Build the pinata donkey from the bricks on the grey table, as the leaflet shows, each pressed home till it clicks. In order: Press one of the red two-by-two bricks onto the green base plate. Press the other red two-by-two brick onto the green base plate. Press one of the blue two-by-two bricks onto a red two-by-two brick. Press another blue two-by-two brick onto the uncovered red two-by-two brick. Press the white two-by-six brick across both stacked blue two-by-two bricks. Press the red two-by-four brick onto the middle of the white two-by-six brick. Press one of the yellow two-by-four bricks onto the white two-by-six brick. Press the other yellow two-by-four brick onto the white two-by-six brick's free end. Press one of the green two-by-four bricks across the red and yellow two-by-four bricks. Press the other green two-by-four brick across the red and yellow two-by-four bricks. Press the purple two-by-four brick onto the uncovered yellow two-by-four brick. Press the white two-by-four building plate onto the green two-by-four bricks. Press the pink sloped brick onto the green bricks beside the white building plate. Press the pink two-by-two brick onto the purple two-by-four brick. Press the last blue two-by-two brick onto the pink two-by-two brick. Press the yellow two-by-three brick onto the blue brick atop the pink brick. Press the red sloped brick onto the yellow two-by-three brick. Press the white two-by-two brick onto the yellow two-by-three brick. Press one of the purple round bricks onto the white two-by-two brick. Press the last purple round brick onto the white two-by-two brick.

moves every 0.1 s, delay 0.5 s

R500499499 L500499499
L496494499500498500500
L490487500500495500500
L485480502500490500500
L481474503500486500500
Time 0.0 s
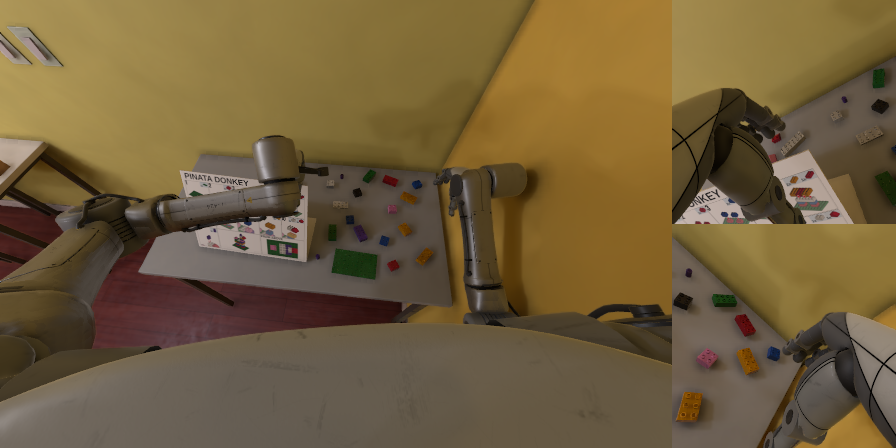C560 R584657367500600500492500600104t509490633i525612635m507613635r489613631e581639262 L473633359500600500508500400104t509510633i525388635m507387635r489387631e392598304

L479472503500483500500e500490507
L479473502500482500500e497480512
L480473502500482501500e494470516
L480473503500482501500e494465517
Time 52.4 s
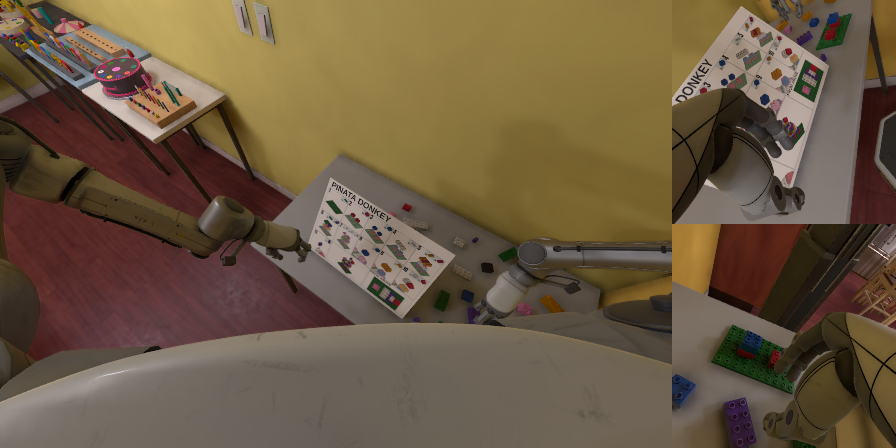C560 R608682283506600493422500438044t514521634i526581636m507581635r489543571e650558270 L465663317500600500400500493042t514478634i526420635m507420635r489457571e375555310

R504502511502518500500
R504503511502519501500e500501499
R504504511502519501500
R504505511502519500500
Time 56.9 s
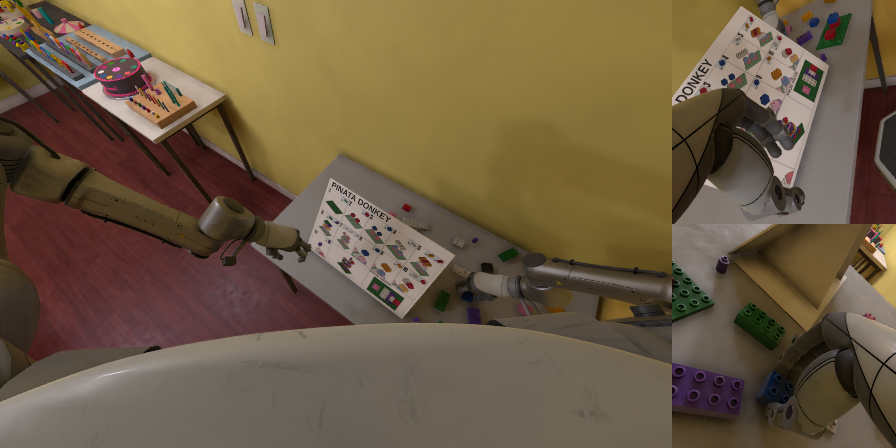C560 R611708302500600500410500544026t515531633i526572635m506572635r489543569e647578260 L465663317500600500400500493042t514478634i526420635m507420635r489457571e375556310

Rt503535485r500501497
R499493499t503535485
R499483499t503535485r500501498
R498473498500496500500t503535485
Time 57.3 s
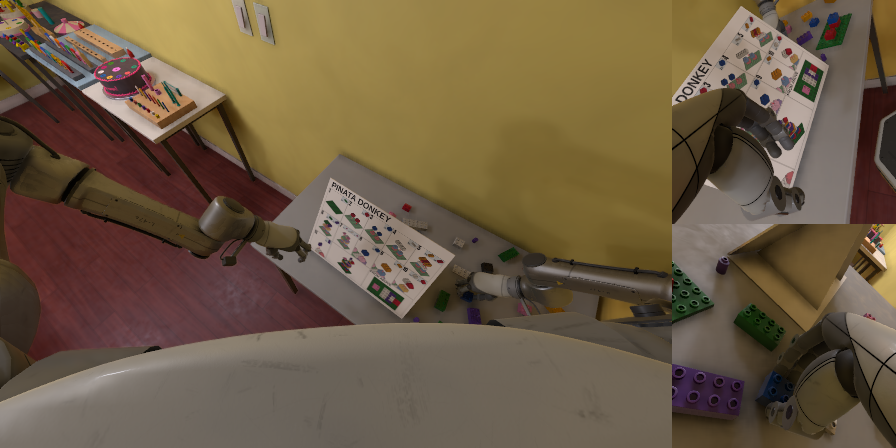C560 R611707302500600500410500544026t515530634i526572635m506572635r489543565e648578260 L465663317500600500400500493042t514478634i526420635m507420635r489457571e375556310

R495467494500490500500t503535485r500502499
R492468489500485500500t503535485e505470508
R489473484500482500500t503535485e503476508
R487480481500481501500t503535485e502482505
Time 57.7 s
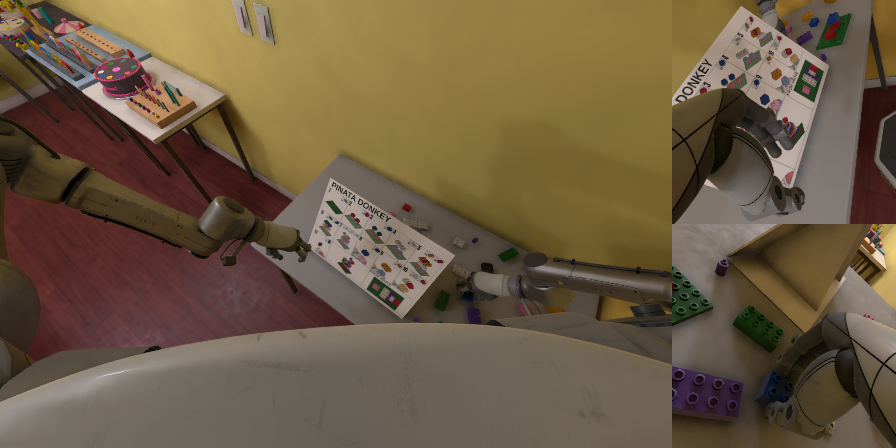C560 R610706302500600500410500544026t515530634i526572635m507572635r489545562e648577260 L465663317500600500400500493042t514478634i526420635m507420635r489457571e375556310

R485486479500481501500t503535485
R485490480500481500500t503535485i497481494
R484493479499481500500t503535485
R485494479499481500500t503535485
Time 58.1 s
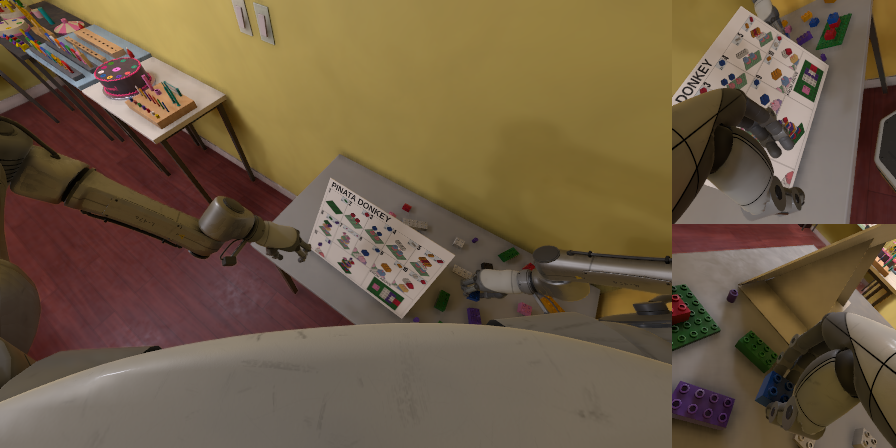C560 R608693299501600500404501529026t515531634i526572635m507572635r489547560e650565262 L465663317500600500400500493042t514478634i526420635m507420635r489457571e375556310

R485496480500481500500t503535485
R485497480500481500500t503535485
R484498479500481500500t503535485
R484500480500481500500t503535485e497507509
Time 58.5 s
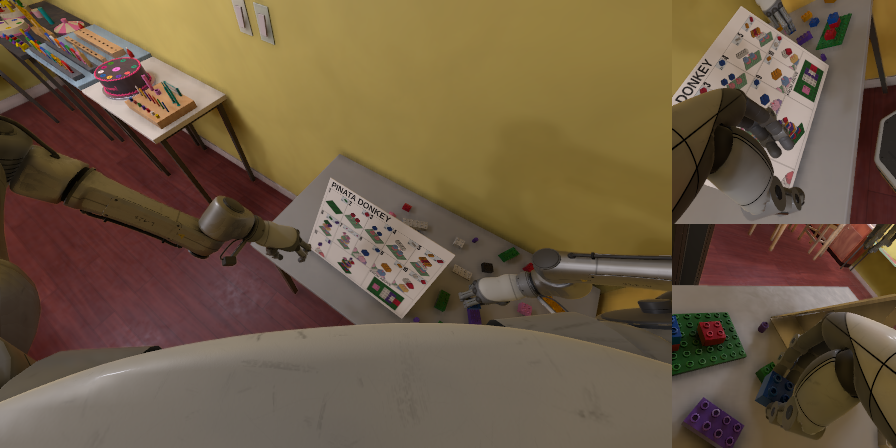C560 R603688290500600501400500501026t515531634i526572635m507572635r489547560e651558264 L465663317500600500400500493042t514478634i526420635m507420635r489457571e375555310

R484502479500481500500t503535485e497508509
R484504479500481500500t503535485
R484506478499481500500t503535486
R485511479499481500500t503535486
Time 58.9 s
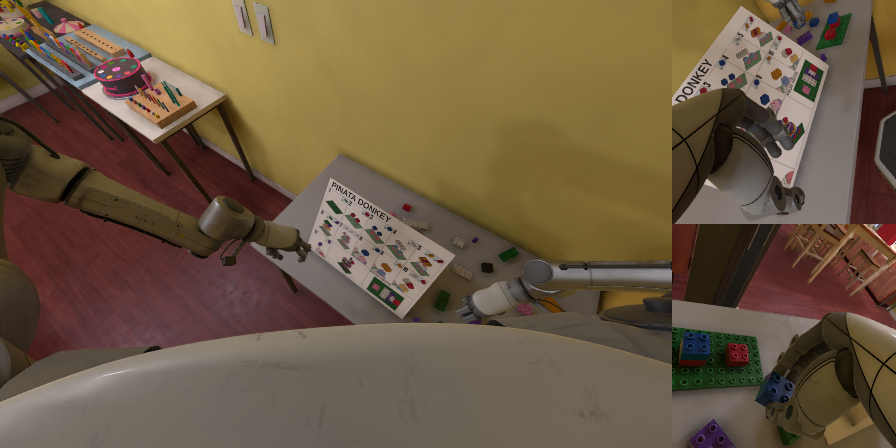C560 R597686282500600500404500473026t515531634i526572635m507572635r489547560e651558266 L465663317500600500400500493042t514478634i526420635m507420635r489457571e375555310

R486517480500482500500t503535485
R489520484500485500500t503535485
R493519490500488500500t503535485
R496514495500492499500t502535485
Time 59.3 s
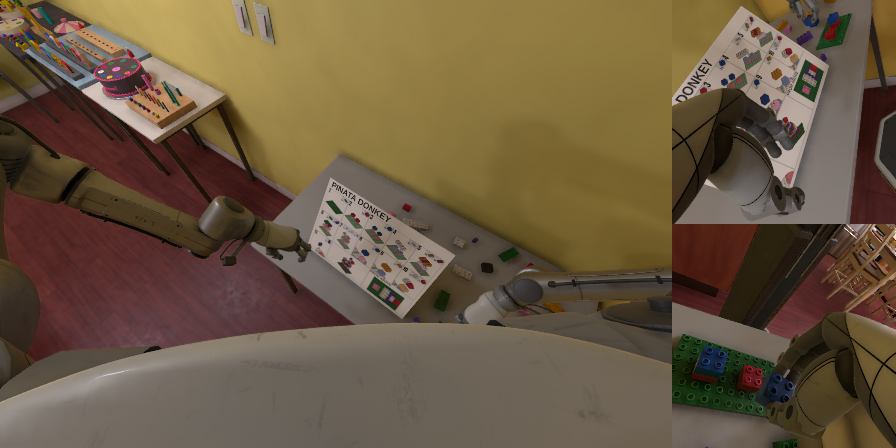C560 R590688273500600500415500447026t515531634i526572635m507572635r489547560e650561269 L465663317500600500400500493042t514478634i526420635m507420635r489457571e375555310

R498506498t502535485
Rt502535485
Rt502535485
Rt502535486
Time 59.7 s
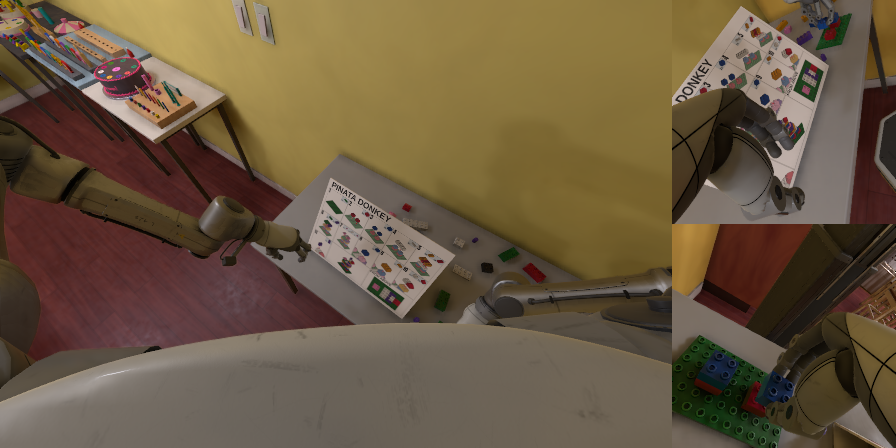C560 R585695266499600500431499428026t515530634i526572635m507572635r489547560e647572271 L465663317500600500400500493042t514478634i526420635m507420635r489457571e375555310

R499501499t502535486
R498504499500501500500t502535485
R498506499t502535485
R499505499t502535485
R500503499t502535486
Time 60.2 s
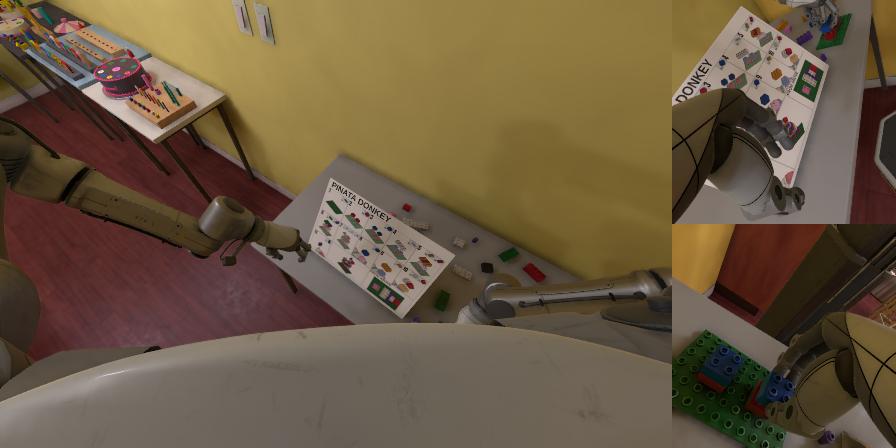C560 R585698265500600500435500424026t515530634i526572635m507572635r489547560e645576272 L465663317500600500400500493042t514478634i526420635m507420635r489457571e375555310

Rt502535486
Rt502535485
Rt502535485
Rt502535485
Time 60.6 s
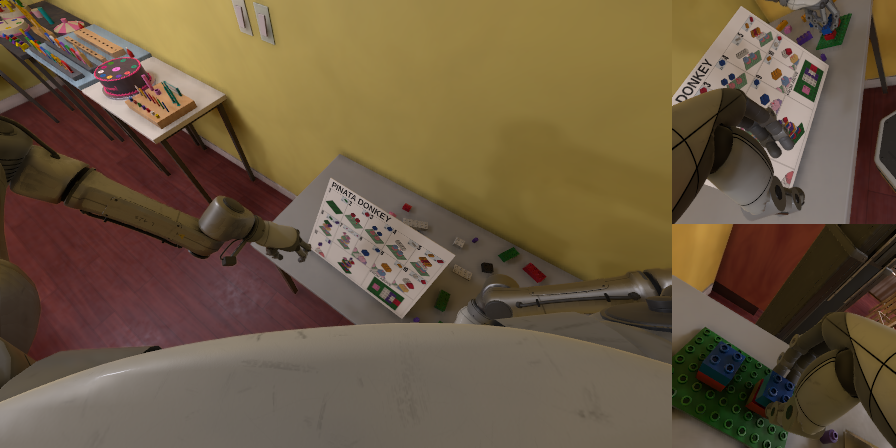C560 R584700265500600500434500425026t515530634i526572635m507572635r489547560e645577273 L465663317500600500400500493042t514478634i526420635m507420635r489457571e375555310

R500502499t502535486
R500505500t502535486
R500507500t502535486
R501508500t502535486m499481492
R501508500500500500500t502535485
Rt504536485i497482494m499482493
Rt504536485m498482493
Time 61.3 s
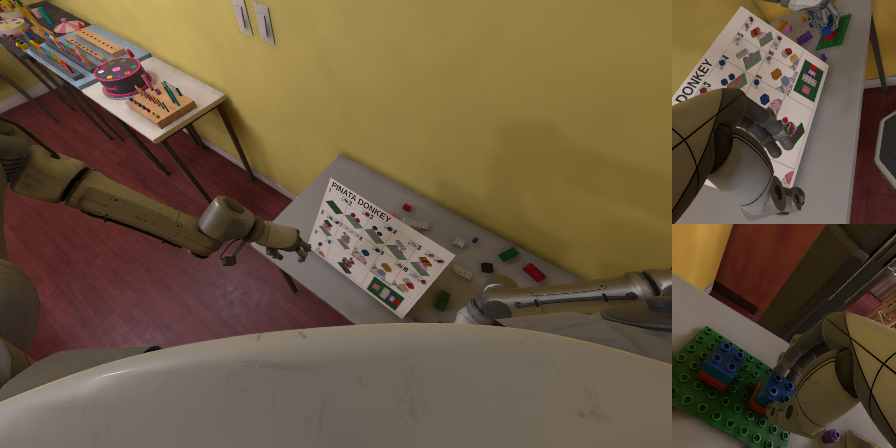C560 R585701265500600500434500425026t515531634i526572635m507572635r489547560e645578273 L465663317500600500400500493042t514478634i526420635m507420635r489457571e376555310

Rt504536485
Rt504536485
R501505500t502519495i499491498m500491497
R500499499t500499500i501500500m501500500
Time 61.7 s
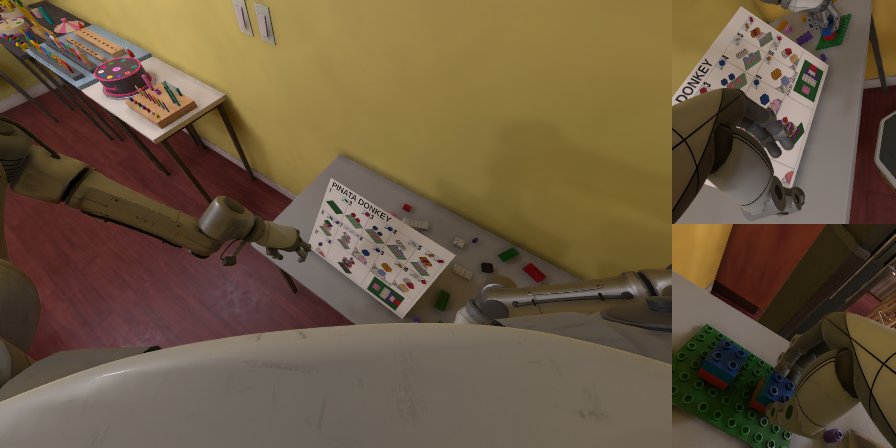C560 R585702266500600499434500425025t515530634i526572635m508572635r489547560e645579273 L465663317500600500400500493042t514478634i526420635m507420635r489457571e376556311

R499497499i500501500
Rm501500500
R499498499t500501500i499501500m500501500
Rt500500499i500501500
R499493499t499496500i500505500m500505500
R500484499t499492500i500507500m499508500r500498505
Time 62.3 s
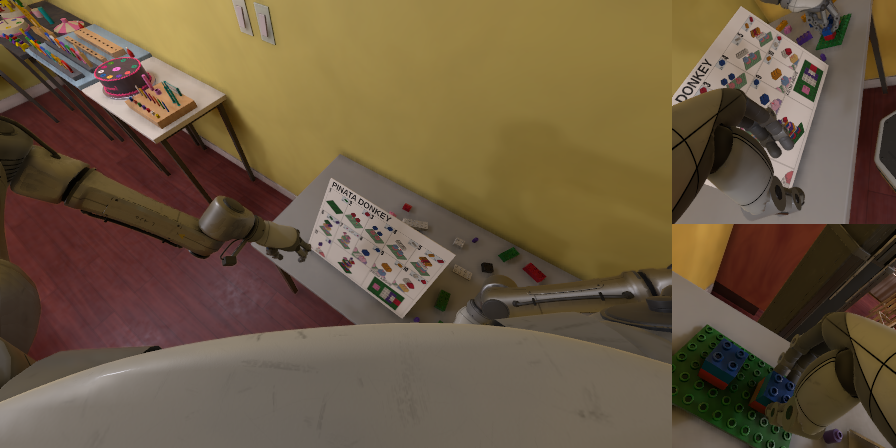C560 R585701266500600499434500425027t515529634i526572635m507573635r489547560e645579273 L465663317500600500400500493042t514478634i526420635m507420635r489457571e376556310

R502472501500502500500m499506500r500497507
R506461504500506500500t499496500r500497507
R512455509500510500500r500499506
R517454515500512500500
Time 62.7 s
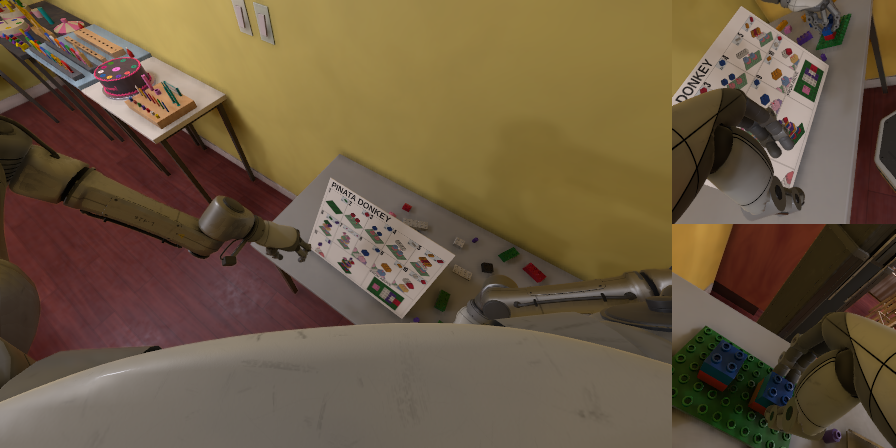C560 R584701265500600499434500425031t515528634i525574635m508574635r489547560e644578273 L465663317500600500400500493042t514478634i526420635m507420635r489457571e375555310

R522456520500513500500r500500503
R525459524500514500500
R526462527500515500500t500501500
R525463530500516500500
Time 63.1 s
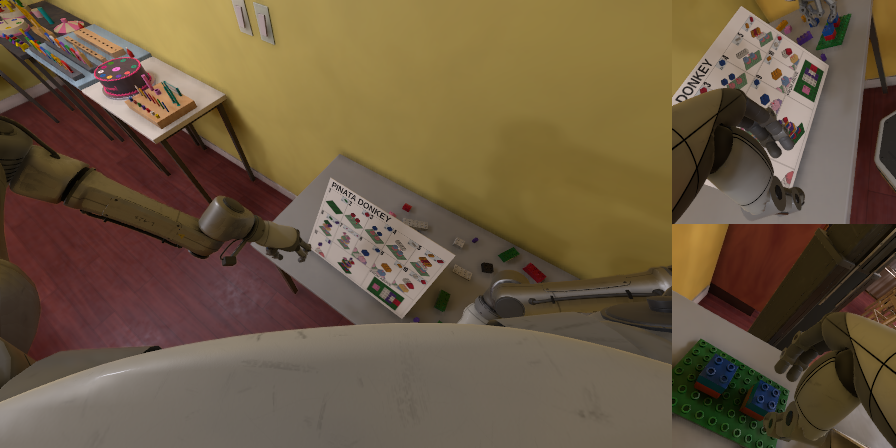C560 R586690266500600499431500428045t514520634i525581635m507581635r489544567e648569271 L465663317500600500400500493042t514478634i526420635m507420635r489457571e375555310

R524465533500517500500
R522466536500517500500
R518466538500518500500
R514467541500518500500
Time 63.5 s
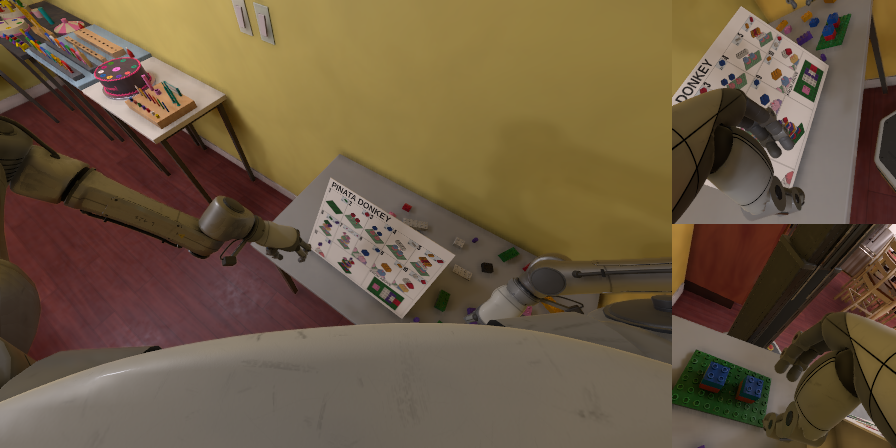C560 R595672275500600500419500442045t514520634i525581635m507581635r489543571e651547267 L465663317500600500400500493042t514478634i526420635m507420635r489457571e375555310

R508468542500519500500
R501469544500519501500
R492471544501518500500
R483474543501518500500
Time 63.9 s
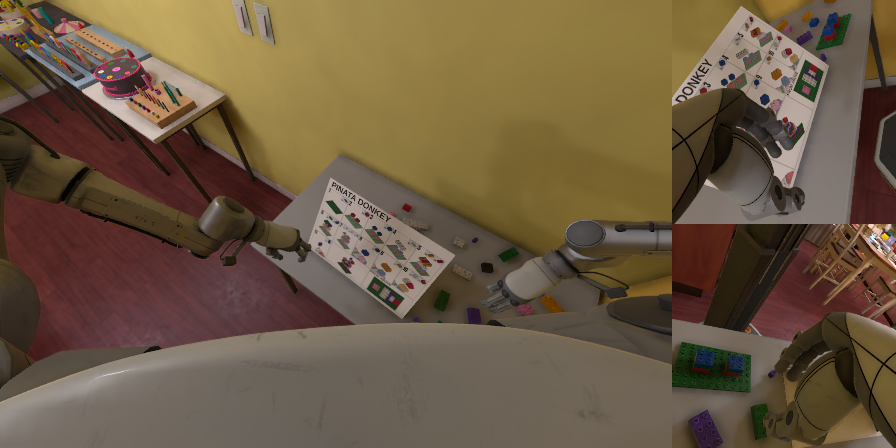C560 R605657289501600500407500463044t514521634i525581635m507581635r489543571e651533262 L465663317500600500400500493042t514478634i526420635m507420635r489457571e375555310

R474478540500518500500
R466482537500518500500
R461487533501518500500
R456492529501518500500e499510518
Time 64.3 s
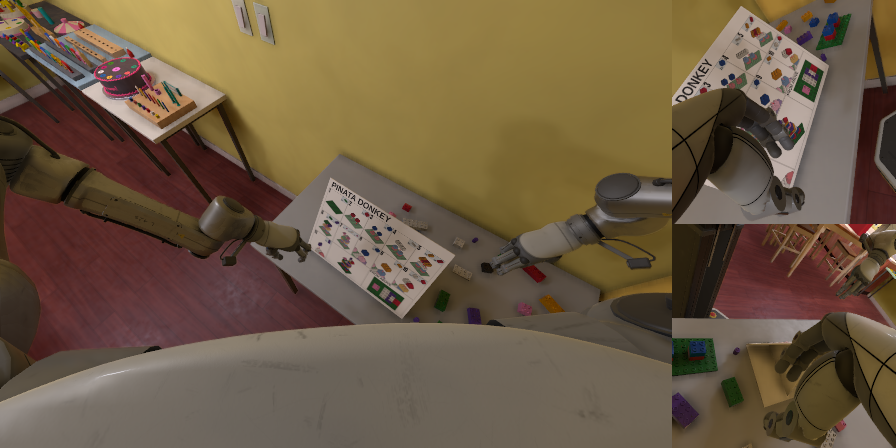C560 R609643307500600499401500489044t514521634i525581635m507581635r489543571e650526261 L465663317500600500400500493042t514478634i526420635m507420635r489457571e375555310

R452497525501517500500
R449502522502516500500
R448508517502515501500
R448513513502514501500
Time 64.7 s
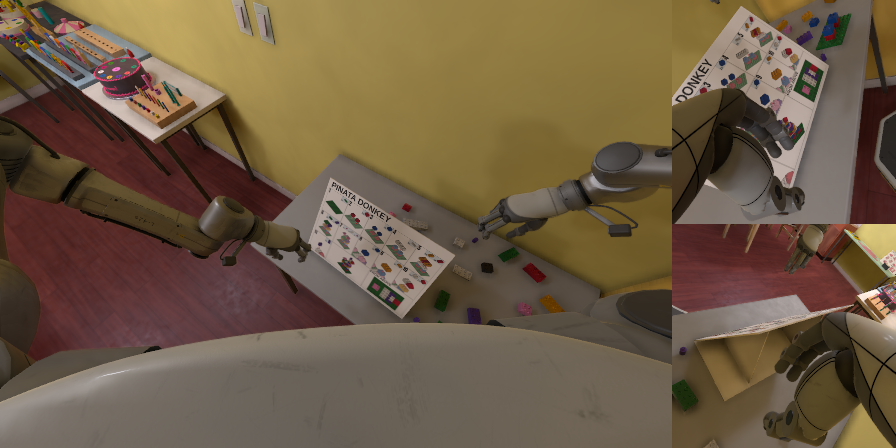C560 R599634324500600498401501516044t514521634i525581635m507581635r489543571e649526263 L465663317500600500400500493042t514478634i526420635m507420635r489457571e375555310

R452521511502513501500
R460530508502512501500
R471533504502510501500
R484530501501507500500
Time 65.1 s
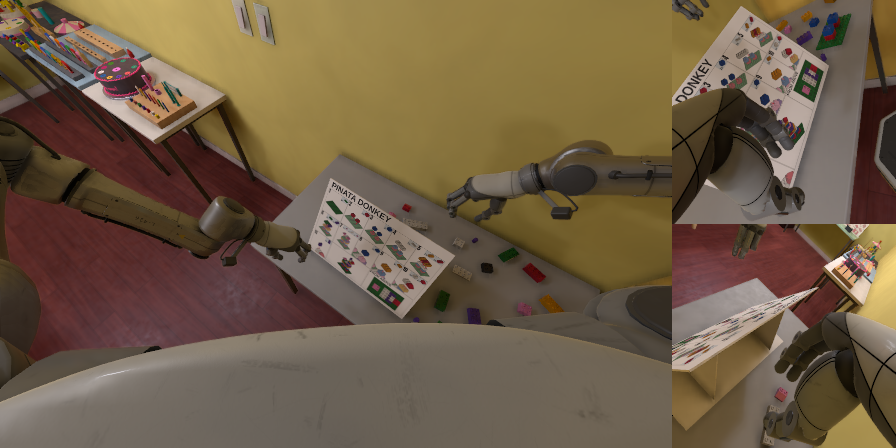C560 R580633336501600498408502540044t514521634i525581635m507581635r489543571e649533272 L465664317500600500400500493042t514478634i526420635m507420635r489457571e376556310

R493520499501504500500
R497509498
R499502498
hold
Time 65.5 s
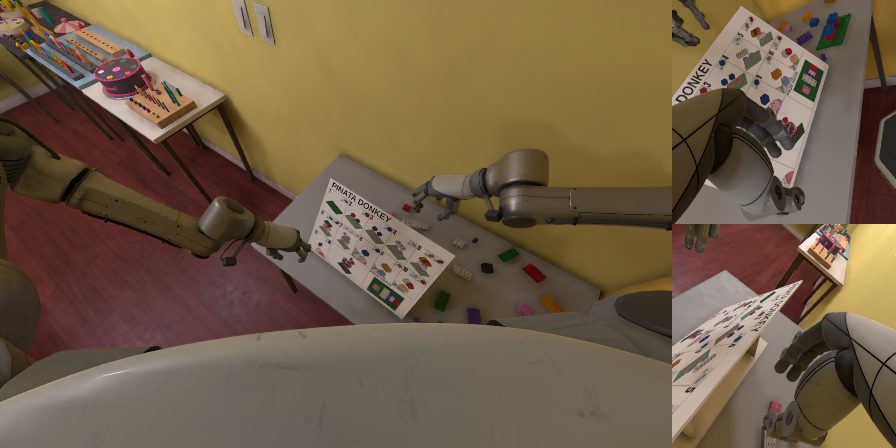C560 R561642341500600499418501557044t514521634i525581635m507581635r489543571e647555281 L465664317500600500400500493042t514478634i526420635m507420635r489457571e376556310

hold
Re499494506
Re498483514
Re496475520
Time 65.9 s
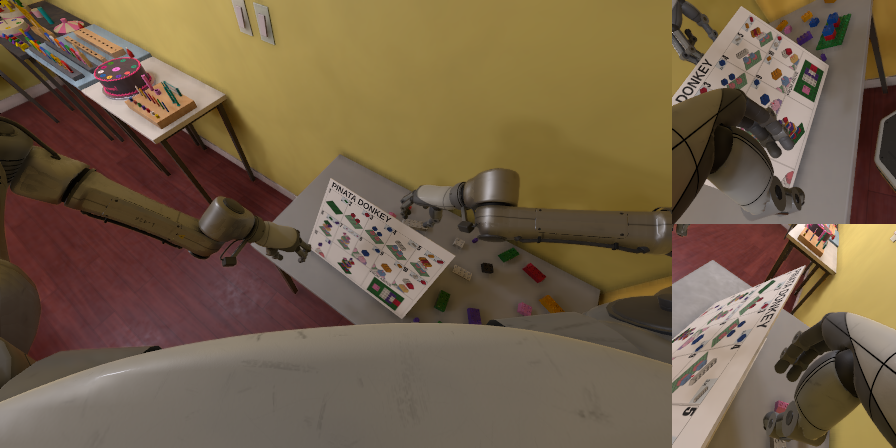C560 R557651342500600499422500563044t514521634i525581635m507581635r489543571e644567281 L465663317500600500400500493042t514478634i526420635m507420635r489457571e375556310

Re495473521
Re494475520
Re493478519
Re492479519
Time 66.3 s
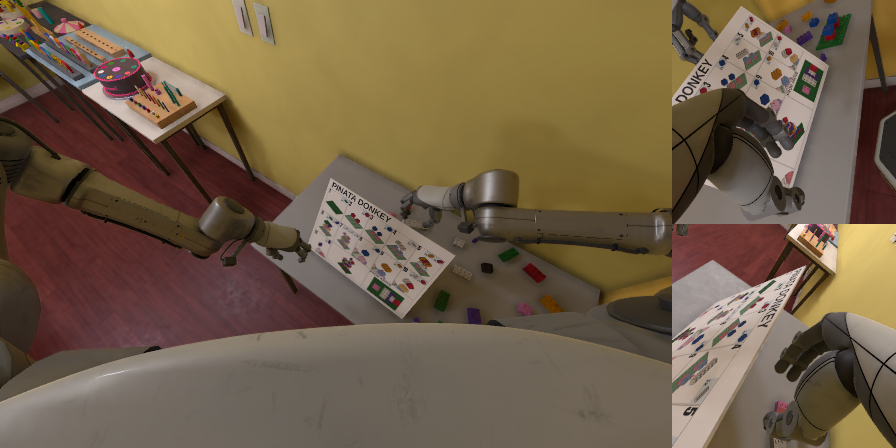C560 R557651342500600500422500562044t514521634i525581635m507581635r489543571e644567281 L465664317500600500400500493042t514478634i526420635m507420635r489457571e375556310

Re490481520
Re490483519
Re491483517
Re490484517 Le501500501
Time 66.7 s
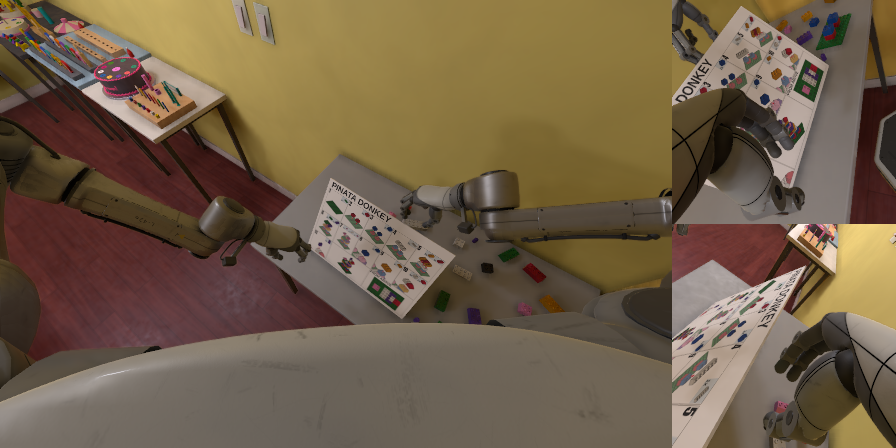C560 R557651342500600500422500563044t514521634i525581635m507581635r489543571e643556289 L465663317500600500400500493042t514478634i526420635m507420635r489457571e376556310

Re490485516
Re492490512
hold
hold
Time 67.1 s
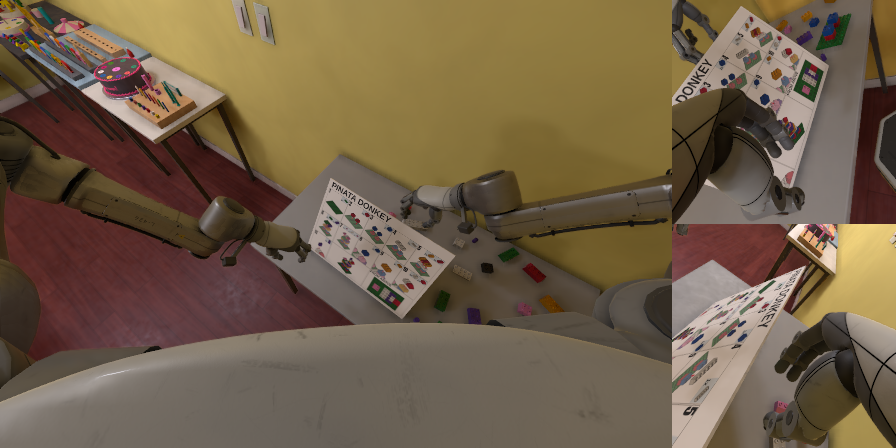C560 R557651342500600500422500562044t514521634i525581635m507581635r489543571e640548296 L465663317500600500400500493042t514478634i526420635m507420635r489457571e375556310

hold
R506503505500504500500
R512508513500508500500
R517512519500513500500
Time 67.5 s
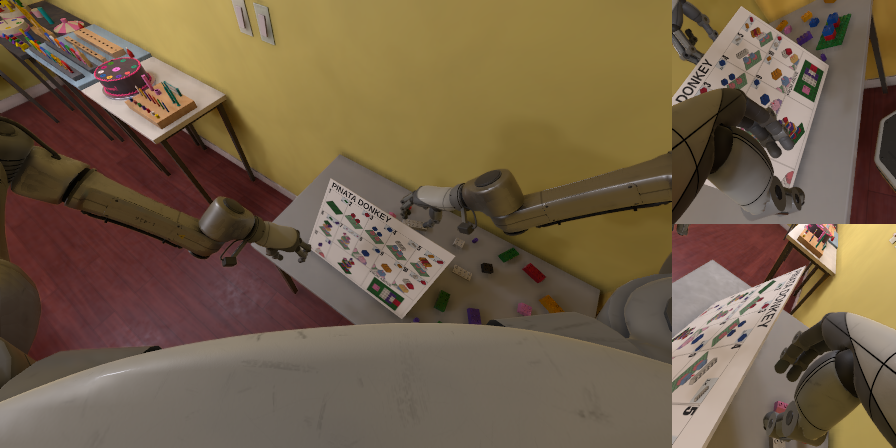C560 R557651342500600500422500563044t514521634i525581635m507581635r489543571e637542301 L465664317500600500400500493042t514478634i526420635m507420635r489457571e376556310

R520515522501516500500
R520517522501518500500
R519518520500519499500e497515504
R517518518500519499500e495516506
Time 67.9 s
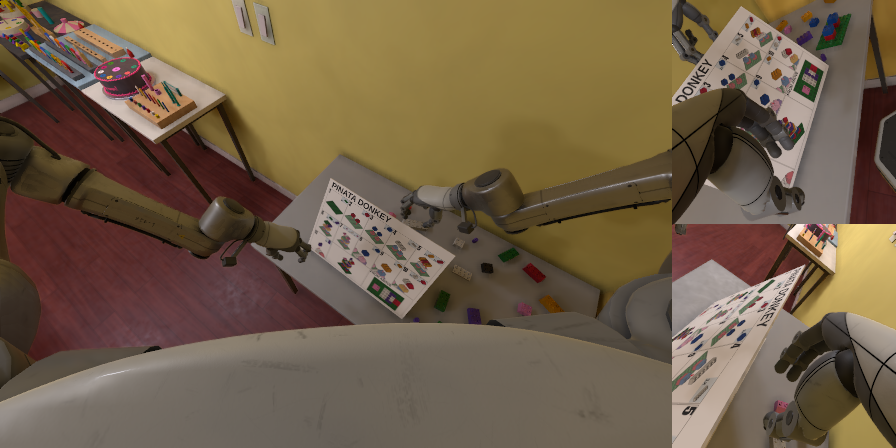C560 R558651343500600500423500564044t514521634i525581635m507581635r489543571e637543301 L465664317500600500400500493042t514478634i526420635m507420635r489457571e376556310

R515518517501519500500e495516506
R513520516501519500500e495519505
R512522514501519499500e493523506
R512523512501519499500e491522508
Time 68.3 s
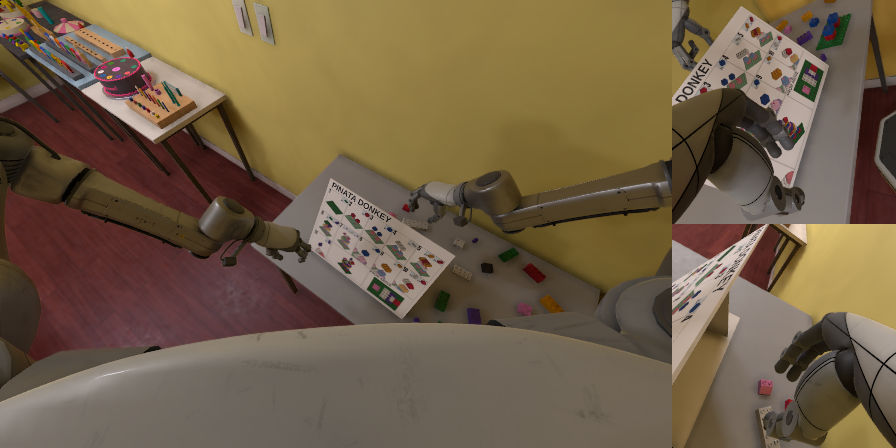C560 R566658352499600500439500579044t514521634i525581635m507581635r489543571e637549299 L465664317500600500400500493042t514478634i526420635m507420635r489457571e375556310

R511525510501519499500
R508527509501519499500
R506529508501519499500
R505533505500519500500
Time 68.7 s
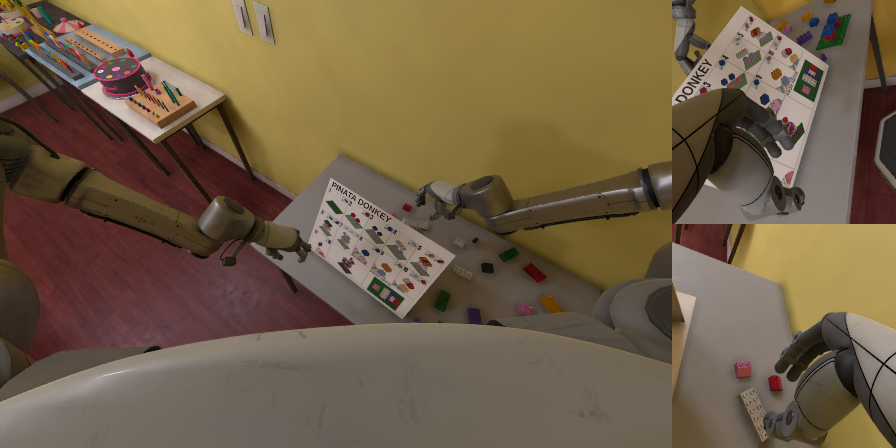C560 R572666360499600499463500593044t514521634i525581635m507581635r489543571e636555301 L465663317500600500400500492042t514478634i526420635m507420635r489457571e376555310

R504534503500518500500e483532507
R502531501501514499500e483527507
R500524501501510499500e485523505
R499514499
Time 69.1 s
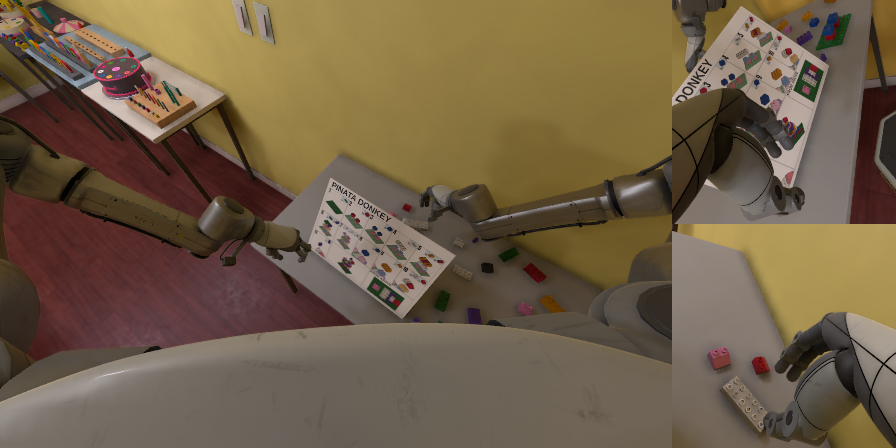C560 R577677365500600500491500600044t514521634i525581635m507581635r489543571e632565304 L465663317500600500400500493042t514478634i526420635m507420635r489457571e375555310

R499504499500502499500
hold
hold
R498502503
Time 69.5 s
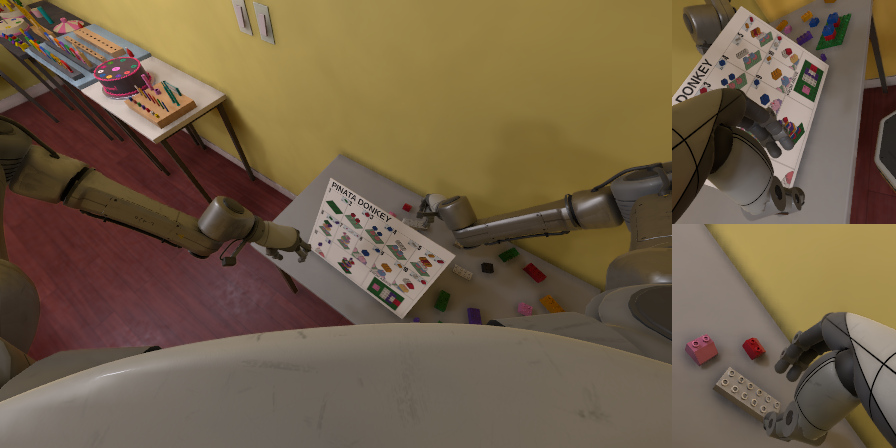C560 R579691367499600500516500599044t514521634i525581635m507581635r489543571e626577306 L465663317500600500400500492042t514478634i526420635m507420635r489457571e375555310

R496506507
R494511507
R495514506
R497517504
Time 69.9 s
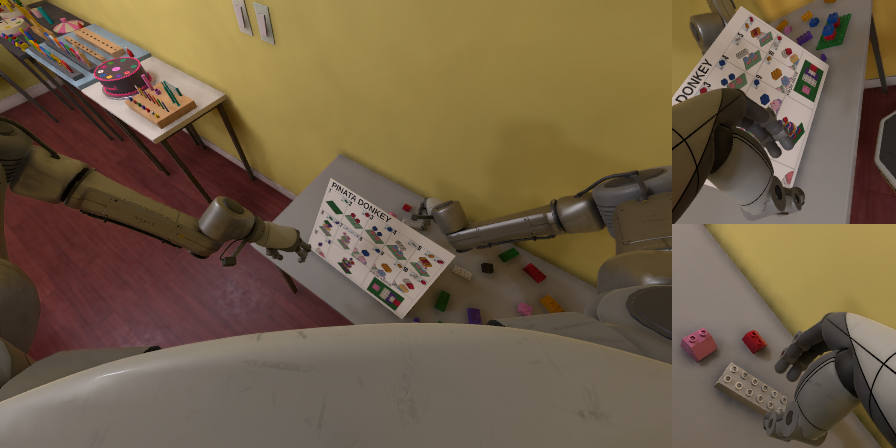C560 R579695368500600500521500598044t514521634i525581635m507581635r489543571e624581306 L465663317500600500400500493042t514478634i526420635m507420635r489457571e376555310

R498518502
R499515500
R499510499e493509501
R500504499e495504502
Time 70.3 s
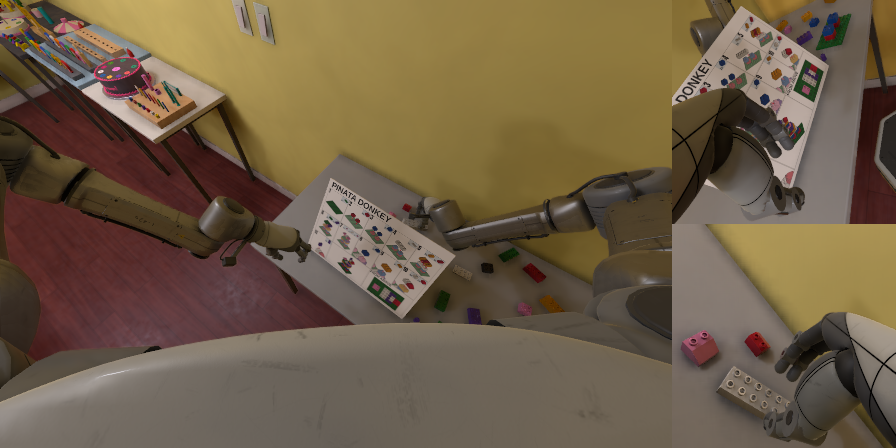C560 R578698370500600500521500598044t514521634i525581635m507581635r489543571e621584308 L465663317500600500400500493042t514478634i526420635m507420635r489457571e376555310

Re497502502
hold
R499499499
Rt500501500i500499500m500498500
